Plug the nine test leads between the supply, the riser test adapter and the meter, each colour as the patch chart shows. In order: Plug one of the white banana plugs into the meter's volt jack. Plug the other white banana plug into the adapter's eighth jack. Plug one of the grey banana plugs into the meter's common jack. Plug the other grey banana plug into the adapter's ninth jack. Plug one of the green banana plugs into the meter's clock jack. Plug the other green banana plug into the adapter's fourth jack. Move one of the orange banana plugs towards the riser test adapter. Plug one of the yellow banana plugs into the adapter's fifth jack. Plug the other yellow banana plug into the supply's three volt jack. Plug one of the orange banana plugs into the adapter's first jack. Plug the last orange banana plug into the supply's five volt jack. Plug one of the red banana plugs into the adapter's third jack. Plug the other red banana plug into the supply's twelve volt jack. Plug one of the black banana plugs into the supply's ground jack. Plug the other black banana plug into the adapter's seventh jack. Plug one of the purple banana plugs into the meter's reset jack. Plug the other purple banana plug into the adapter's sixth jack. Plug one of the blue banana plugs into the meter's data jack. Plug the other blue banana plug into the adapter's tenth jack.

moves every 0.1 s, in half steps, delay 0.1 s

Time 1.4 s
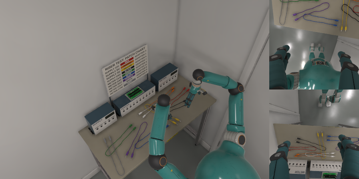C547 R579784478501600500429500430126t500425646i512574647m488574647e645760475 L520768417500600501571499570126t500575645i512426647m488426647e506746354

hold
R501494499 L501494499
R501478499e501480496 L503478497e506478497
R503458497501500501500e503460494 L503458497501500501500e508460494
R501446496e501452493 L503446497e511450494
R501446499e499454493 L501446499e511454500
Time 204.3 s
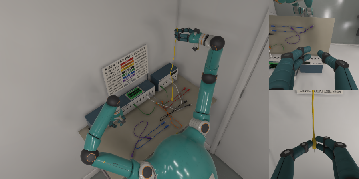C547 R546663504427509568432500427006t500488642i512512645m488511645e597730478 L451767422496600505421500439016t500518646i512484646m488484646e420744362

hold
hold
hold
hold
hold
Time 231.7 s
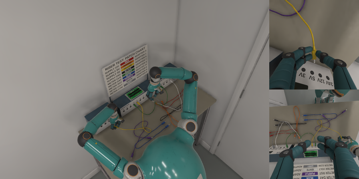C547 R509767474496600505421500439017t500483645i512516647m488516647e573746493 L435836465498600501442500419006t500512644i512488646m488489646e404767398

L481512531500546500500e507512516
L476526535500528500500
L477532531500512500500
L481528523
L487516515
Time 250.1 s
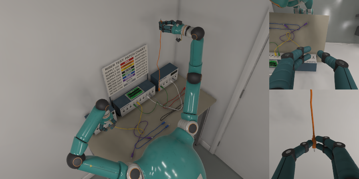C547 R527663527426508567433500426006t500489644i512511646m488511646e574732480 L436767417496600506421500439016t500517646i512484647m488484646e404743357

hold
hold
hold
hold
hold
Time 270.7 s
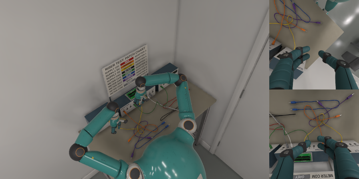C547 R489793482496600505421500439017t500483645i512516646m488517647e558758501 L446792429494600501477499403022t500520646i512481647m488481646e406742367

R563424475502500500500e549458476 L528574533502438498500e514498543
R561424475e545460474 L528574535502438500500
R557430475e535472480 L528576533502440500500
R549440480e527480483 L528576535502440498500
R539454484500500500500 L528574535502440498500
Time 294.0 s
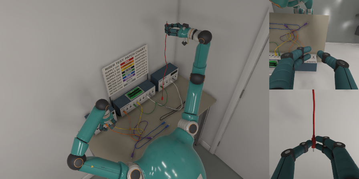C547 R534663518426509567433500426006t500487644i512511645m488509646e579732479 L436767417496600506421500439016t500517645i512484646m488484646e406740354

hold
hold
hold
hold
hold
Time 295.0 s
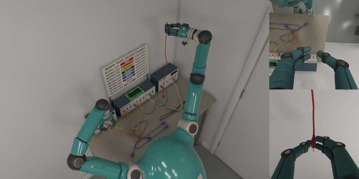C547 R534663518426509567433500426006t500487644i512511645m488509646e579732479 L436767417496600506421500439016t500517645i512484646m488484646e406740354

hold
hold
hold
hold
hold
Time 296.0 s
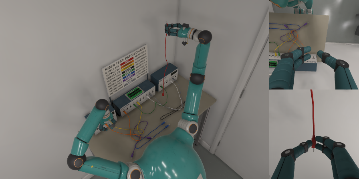C547 R534663518426509567433500426006t500487644i512511645m488509646e579732479 L436767417496600506421500439016t500517645i512484646m488484646e406740354

hold
hold
hold
hold
hold
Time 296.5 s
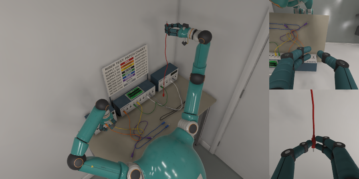C547 R534663518426509567433500426006t500487644i512511645m488509646e579732479 L436767417496600506421500439016t500517645i512484646m488484646e406740354

hold
hold
hold
hold
hold
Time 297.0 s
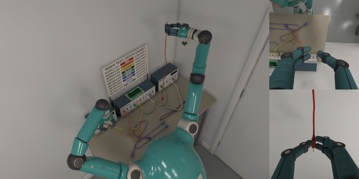C547 R534663518426509567433500426006t500487644i512511645m488509646e579732479 L436767417496600506421500439016t500517645i512484646m488484646e406740354

hold
hold
hold
hold
hold
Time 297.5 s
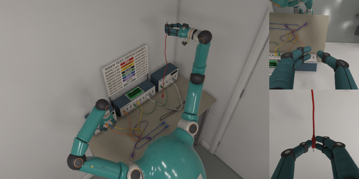C547 R534663518426509567433500426006t500487644i512511645m488509646e579732479 L436767417496600506421500439016t500517645i512484646m488484646e406740354

hold
hold
Rt500523488m500477488
hold
hold
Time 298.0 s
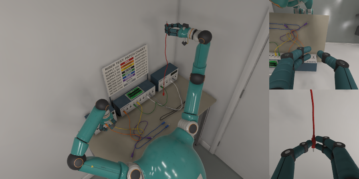C547 R534663518426509567433500426006t500487644i512511645m488509646e579732479 L436767417496600506421500439016t500517645i512484646m488484646e406740354

hold
hold
hold
hold
hold
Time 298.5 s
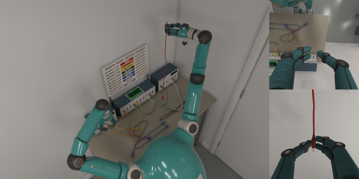C547 R534663518426509567433500426006t500487644i512511645m488509646e579732479 L436767417496600506421500439016t500517645i512484646m488484646e406740354

hold
hold
hold
hold
hold
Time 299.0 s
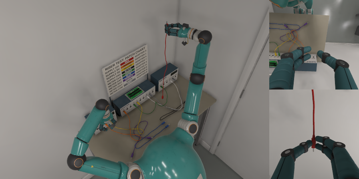C547 R534663518426509567433500426006t500487644i512511645m488509646e579732479 L436767417496600506421500439016t500517645i512484646m488484646e406740354

hold
hold
hold
hold
hold
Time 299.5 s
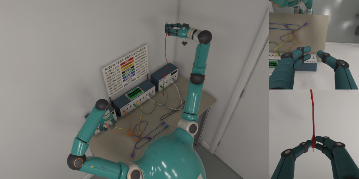C547 R534663518426509567433500426006t500487644i512511645m488509646e579732479 L436767417496600506421500439016t500517645i512484646m488484646e406740354

hold
hold
hold
hold
hold
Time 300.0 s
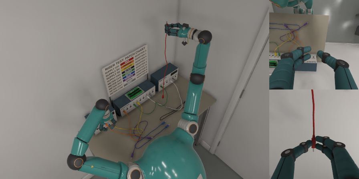C547 R534663518426509567433500426006t500487644i512511645m488509646e579732479 L436767417496600506421500439016t500517645i512484646m488484646e406740354

hold
hold
hold
hold
hold
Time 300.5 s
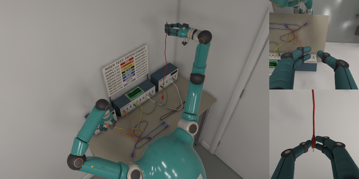C547 R534663518426509567433500426006t500487644i512511645m488509646e579732479 L436767417496600506421500439016t500517645i512484646m488484646e406740354

hold
hold
hold
hold
hold
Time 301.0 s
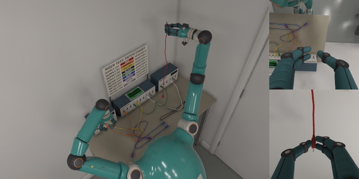C547 R534663518426509567433500426006t500487644i512511645m488509646e579732479 L436767417496600506421500439016t500517645i512484646m488484646e406740354

hold
hold
hold
R458502460
R414504420
R394506405498500498500
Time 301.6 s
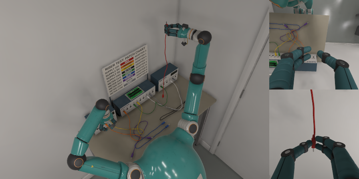C547 R528663512426508567433500426006t500487644i512511645m488509646e575732480 L437767417496600506421500439016t500517645i512484646m488484646e406740354

R396510405
R400516407496500496500e453476482
R402520409496500496500
R402522405496498496500
R398528407494498494500
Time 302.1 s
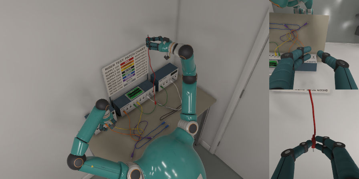C547 R500667487427512567432500427006t500487644i512511645m488509646e561725475 L436767417496600506421500439016t500517645i512484646m488484646e406740354

R398530405494498494500
R400536407494500494500
R400540409492500492500e432482447
R400544407492498492500
R400548405492498492500
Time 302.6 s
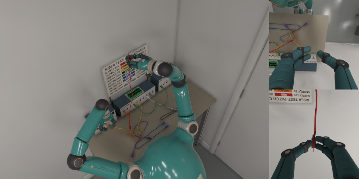C547 R472677461428521566432500426006t500487644i512511645m488509646e541720461 L436767417496600506421500439016t500517645i512484646m488484646e406740354

R406554414490500490500
R442570447491500488500
R483588487489500487500
R507604516485500485500
R515616527481502479500e499532558
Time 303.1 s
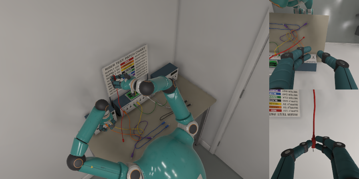C547 R457697447431535564432500426006t500487644i512511645m488509646e529724460 L436767417496600506421500439016t500517645i512484646m488484646e406740354

R520616535477506475500e519524557
R528610545473508473500e531520556
R538604554471508473500e537524558
R539604562471510473500e543526556
R537602562471510473500e558518547
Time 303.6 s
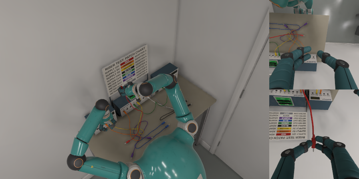C547 R465729458446562556428500431006t500487644i512511645m488509646e538731476 L436767417496600506421500439016t500517645i512484646m488484646e406740354

R537602562469510473500e554524547
R537604560469510473500e550532546
R533608560471508475500e542538546
R525612555473506479500e532548548
R516614551477504481500e522556547
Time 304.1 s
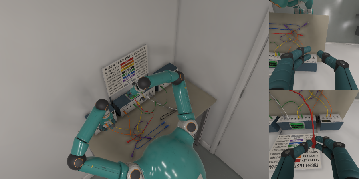C547 R475758474468586540422500438006t500487644i512511645m488509646e551741489 L436767417496600506421500439016t500517645i512484646m488484646e406740354

R508618546479502483500e516560545
R504618540481502485500e514560541
R504620540483500485500e514560537
R502624540483500485500e508560532
R500622540483500487500e505560528
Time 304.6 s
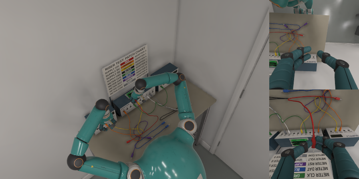C547 R478788485482595524421500439006t500487644i512511645m488509646e554754498 L436767417496600506421500439016t500517645i512484646m488484646e406740354

R500622540483500487500e503562526
R500622542483500487500e501558522
R496618542484500489500
R488612545486500489500
R480602547490500492500
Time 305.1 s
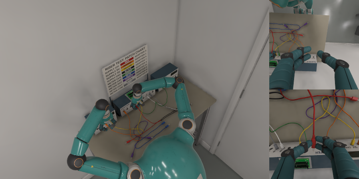C547 R478822495494599508421500439006t500487644i512511645m488509646e554771505 L436767417496600506421500439016t500517645i512484646m488484646e406740354

R474582543494500496500
R474558535
R479536527500500500500
R485524519
R494512510500500500500
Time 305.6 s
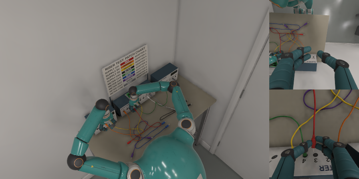C547 R472842506498600502421500439006t500487644i512511645m488509646e548782507 L436767417496600506421500439016t500517645i512484646m488484646e406740354

R498504504
hold
hold
R496500500500492500500
R492500502500484500500
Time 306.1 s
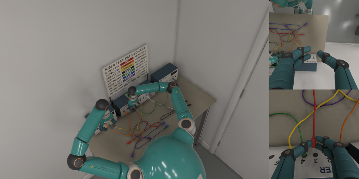C547 R471844507499600502421500438006t500487644i512511645m488509646e546783507 L436767417496600506421500439016t500517645i512484646m488484646e406740354

hold
R496500500
R496500504
R494500510m500477487
R491500512
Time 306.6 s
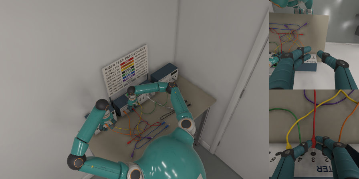C547 R469844508498600502425500433006t500487644i512511645m488509646e545784507 L436767417496600506421500439016t500517645i512484646m488484646e406740354

R491500512
R491500512
R491500512
R489500512
R489498516
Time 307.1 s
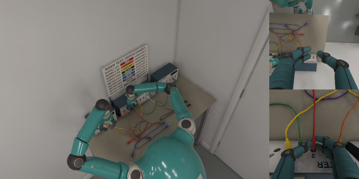C547 R467844511499600502425500433006t500487644i512511645m488509646e542784506 L436767417496600506421500439016t500517645i512484646m488484646e406740354

R489498518502498500500
R487498517
R485498519500502502500
R483498521500504502500
R487498517504502502500t500525486m500480490
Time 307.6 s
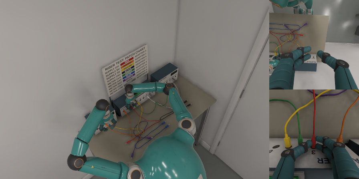C547 R466844513500600500426500433006t500487644i512511645m488509646e539785506 L437767417496600506421500439016t500517645i512484646m488484646e406740354

R487500517506498504500
R487500517504500504500
hold
R492498510500504502500
R498498504
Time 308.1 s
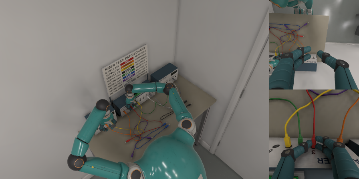C547 R466844513499600502426501432006t500487644i512511645m488509646e540785506 L437767417496600506421500439016t500517645i512484646m488484646e406740354

R498498502
R500498500
hold
hold
Rt500519491i500485494m500484493 L508524510500484500500t500503500i500497500m500497500e495506512
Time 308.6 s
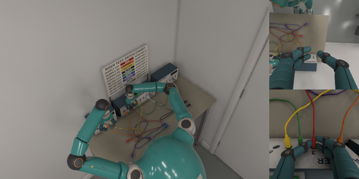C547 R466844513499600502426500433006t500487644i512511645m488509646e541785506 L436767417496600506421500439016t500517645i512484646m488484646e406740354

Rt500507497i500495498m500494498 L517550523500468500500e493508522
Rt500499500i500501500m500501500 L525570531498456500500
R500496498t500498500i500502500m500502500 L528580535498450498500
R504474494t500498500i500502500 L530588537500446498500
R511450486m500501499 L530588537500444500500
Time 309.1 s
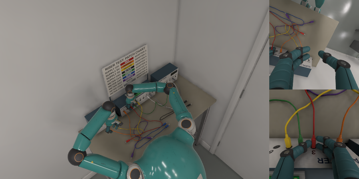C547 R466842512498600502426500433011t500484645i512513646m488512647e542784506 L443786426495600503452500412022t500520645i512481646m488481646e405742363

R523436471i500501500m500504500 L530588537500444500500e510498547
R538434458i500502500 L530588537500444498500e512498549
R544428456t500499500m500504500 L530586537500444498500e512502553
R546424458500502500500m500502500 L530588537502444498500e513506559
R548426458500504500500t500499500i500501500 L530590537502444498500e515512563
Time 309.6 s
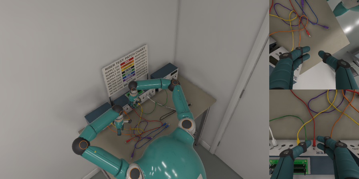C547 R475825503498600502425500433015t500484645i512515646m488515646e548776506 L451808435496600500498499400022t500520645i512481646m488481646e408742374

R548422460t500499501 L530588537502444498500e519514565
R548424460500502500500 L526590535502448500500e519518565
R546422460502502500500 L523588529502456500500e519520561
R546422460500502500500 L515590519502470498500e514528553
R548422460500504500500 L508584510502484498500e506530540
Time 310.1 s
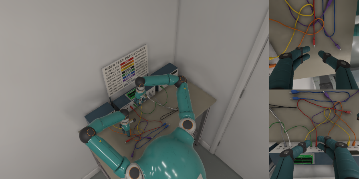C547 R488803492497600504424500435016t500482646i512516646m488516646e559765504 L458833444497600498543500410022t500520645i512481646m488481646e413746392

R548424460 L504570504502494500500
R548422460500502500500e531454477 L502552500
R546422462500502500500e533448472 L500528500500500500500
R546424460500502500500e531448469
R544428462500502500500e529454469
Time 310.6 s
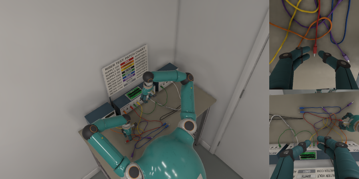C547 R502780480496600505422500438016t500482646i512516646m488516646e570751497 L459848445498600499547500412022t500520645i512481646m488481646e414752400

R540434468500502500500 L500498500
R531448473500502500500
R523460481
R514478491500502500500
R504494496
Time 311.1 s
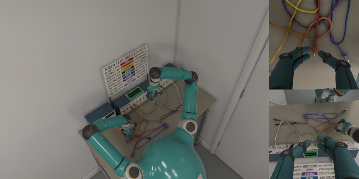C547 R509767474495600505421500439016t500482646i512516646m488516646e573745492 L459847445498600499547500412022t500520645i512481646m488481646e414752400

hold
hold
L498512496502500494500
L498524494506502490500
L496530494506502490500
L498528494504502492500
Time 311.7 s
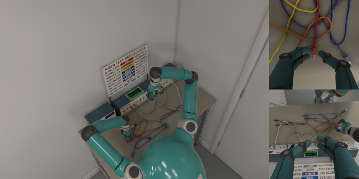C547 R509767474495600505421500439016t500482646i512516646m488516646e573745492 L459851445502600502546500411022t500520645i512481646m488481646e410755398

L500526496502502494500
L500520498
L498516500
L498512500
L500510498t500500501
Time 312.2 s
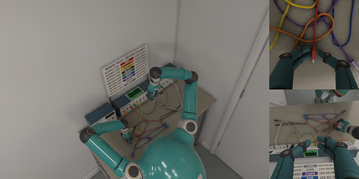C547 R509767474495600505421500439016t500482646i512516646m488516646e573745492 L458856444506600503546500411021t500520645i512481646m488482645e409758399

Lm500498501
Lt500497499i500502499m500501500
Lt500494498i500505499m500504500
Lt500491497i500507498m500507499
L500508498t500485494i500512496m500513497
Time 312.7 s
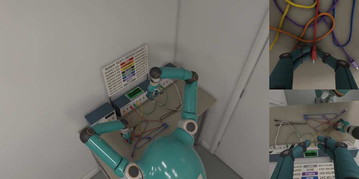C547 R509767474495600505421500439016t500482646i512516646m488516646e573746492 L458856445505600504546501411015t500516644i512484645m488482645e409758399

Lt500479489i500518493m500519493
Lt500481490i500517493
Lt500480490i500517493m500517494
Lm500516494
Li500518492
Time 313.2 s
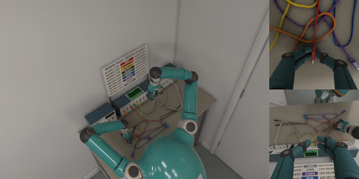C547 R509767474495600505421500439016t500482646i512516646m488516646e573745492 L458856445505600504546501411006t500511642i512488645m488487644e409759399

hold
hold
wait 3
L500502498
L500478498
L500448498
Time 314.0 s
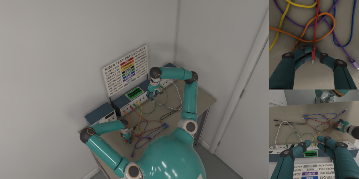C547 R509767474495600505421500439016t500482646i512516646m488516646e573746492 L458856444505600503546500411006t500510642i512488645m488487644e409758398

L496422502500502500500e500462466
L490414504500510500500e500462462
L470434509498530500500e490484465
L451462516498548502500e479510475
L441484519498558502500e481520487
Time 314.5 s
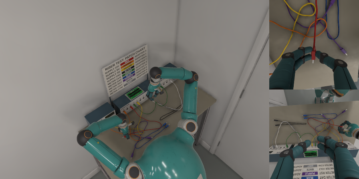C547 R510767474495600505421500439016t500482646i512516646m488516646e573745492 L455838445505600503536501407006t500511642i512488645m488487644e408752390

L439496517498560504500e480522489
L439500517500560504500e482520489
L439500519502562504500e486520493
L439498519502562504500e486518491
L439500517502560504500e488518493
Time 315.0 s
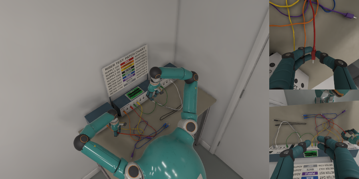C547 R509767474495600505421500439016t500482646i512516646m488516646e573746492 L437836451502600500475500403006t500510642i512488645m488487644e402758387

L439500517502560502500e488518493
L439500517502560502500
L441502519504556504500
L443510523502550504500
L455520528502534502500
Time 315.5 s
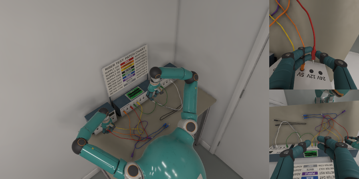C547 R509767474495600505421500439016t500482646i512516646m488516646e573745492 L422836455499600501432501427006t500511642i512488645m488487644e399763385

L469528529502516500500
L479526525
L485520519
L494512510
Le502496504
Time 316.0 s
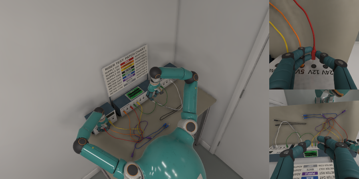C547 R509767474495600505421500439016t500482646i512516646m488516646e573745492 L413842462499600502421501439006t500511642i512488645m488487644e398769389

hold
L500498500
hold
hold
L496502500502498502500
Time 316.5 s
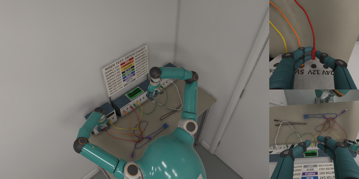C547 R509767474495600505421500439016t500482646i512516646m488516646e573745492 L413842462499600503421501439006t500510642i512488645m488487644e399768389

L492504502504498502500
L490502506
L492500510
L493500512
L491502512
